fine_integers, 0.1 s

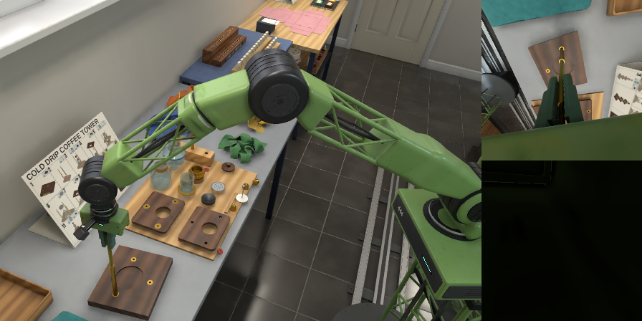R 1051 62 253, 0 0 -100, 95 -31 0, 9. Base. Camera 841 824 1189, -12 -77 -63, -99 7 10
105061,6206,25295,-25443,-18422,-7,905,0,0,0

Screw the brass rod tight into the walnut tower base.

105055,6224,25298,-28256,-13725,-8,20,-11,-10,-6
